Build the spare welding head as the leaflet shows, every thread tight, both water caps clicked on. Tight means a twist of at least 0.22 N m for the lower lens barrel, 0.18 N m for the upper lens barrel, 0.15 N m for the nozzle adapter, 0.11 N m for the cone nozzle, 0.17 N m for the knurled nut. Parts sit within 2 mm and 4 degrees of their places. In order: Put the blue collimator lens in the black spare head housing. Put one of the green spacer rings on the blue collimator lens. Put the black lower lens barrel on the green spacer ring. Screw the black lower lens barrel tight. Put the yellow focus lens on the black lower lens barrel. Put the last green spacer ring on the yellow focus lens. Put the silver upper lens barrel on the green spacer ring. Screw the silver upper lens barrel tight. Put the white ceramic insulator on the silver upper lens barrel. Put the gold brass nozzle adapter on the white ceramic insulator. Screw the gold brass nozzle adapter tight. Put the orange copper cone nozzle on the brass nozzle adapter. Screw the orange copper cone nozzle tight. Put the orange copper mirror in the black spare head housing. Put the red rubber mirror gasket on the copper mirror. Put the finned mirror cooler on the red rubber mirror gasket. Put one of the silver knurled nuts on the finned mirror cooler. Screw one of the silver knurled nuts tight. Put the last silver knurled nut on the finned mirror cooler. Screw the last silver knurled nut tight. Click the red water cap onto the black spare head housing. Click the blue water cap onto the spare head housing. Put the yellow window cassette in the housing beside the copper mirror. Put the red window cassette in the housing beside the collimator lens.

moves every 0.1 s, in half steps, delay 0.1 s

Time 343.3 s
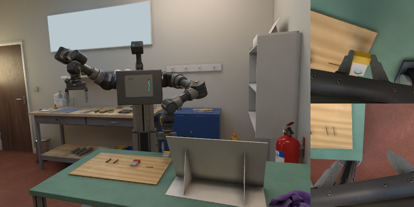C508 R370545618500600500400500504110e335466667 L514625592496598482598500478039e569530622

L627466520502486499500
L630466506500486500500
L633468495500484500500e584470567
L632470483500484500500e573470565
L629478478500486500500e555480555
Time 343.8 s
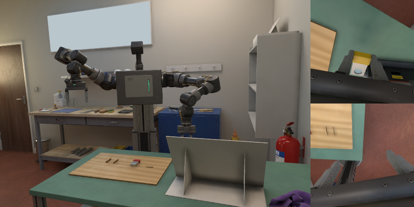C508 R370545618500600500400500504110e335466667 L546617596498598482600500490039e594523638

L622500475500488500500e542498546
L611528476500488500500e530512535
L581554481499490498500e510526515
L552570488499492498500e499534503
L523562495
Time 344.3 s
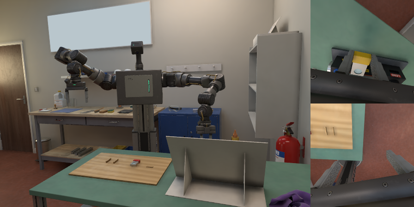C508 R370545618500600500400500504110e335466667 L573620590500599483600501501039e603523648

L507548500
L499520498
hold
hold
hold
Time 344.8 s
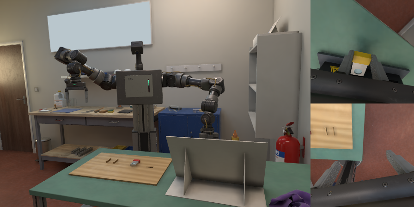C508 R370545618500600500400500504110e335466667 L576629590500598482600500503039e602528647

hold
L499500498500498500500
L498500494
L500500488
L501498487
L501498487
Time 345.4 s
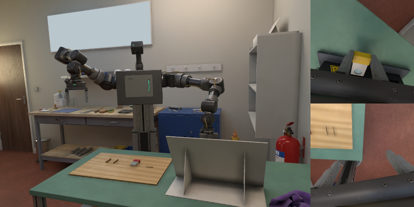C508 R370545618500600500400500504110e335466667 L576630588500598482600500504039e601529646

L501498487
L500500488
L500500488
L501500487
L500498486
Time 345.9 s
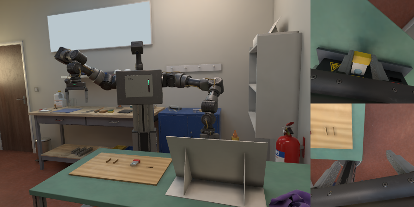C508 R370545618500600500400500504110e335466667 L576630585501598482600500504039e600529644

L501500487
L501500487
L500500488
L501498487
L501498487
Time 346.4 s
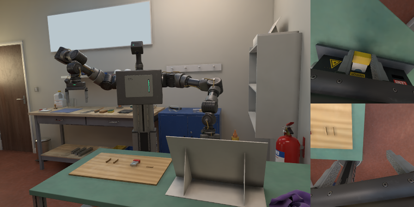C508 R370545618500600500400500504110e335466667 L576630582500598482600500504039e598529642

L500500486
L501500487
L500500488
L500500488
L501500487
